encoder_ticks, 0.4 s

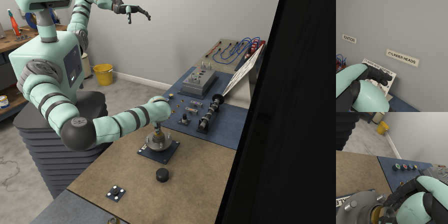R joints 59 65 -63 100 -88 67 106, 444 -188 116, 1 -1 -100, 0 100 -1, 15, tips 12 24 104, 18 50 105, 3 54 104. L joints 9 122 34 139 -115 50 -59, 376 158 499, 44 -74 -52, -89 -45 -11, 81, tips 13 10 103, 18 -89 104, 3 -89 105. Torso joints 313. Base. Camera 458 -918 727, 4 82 -58, 100 -5 0
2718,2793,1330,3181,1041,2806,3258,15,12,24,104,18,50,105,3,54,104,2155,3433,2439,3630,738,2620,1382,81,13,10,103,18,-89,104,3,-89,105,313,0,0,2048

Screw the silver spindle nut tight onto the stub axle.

2690,2833,1330,3265,949,2660,3578,0,14,43,98,17,39,101,4,45,101,2151,3437,2439,3630,735,2616,1387,81,13,10,103,18,-89,104,3,-89,105,314,0,0,2048
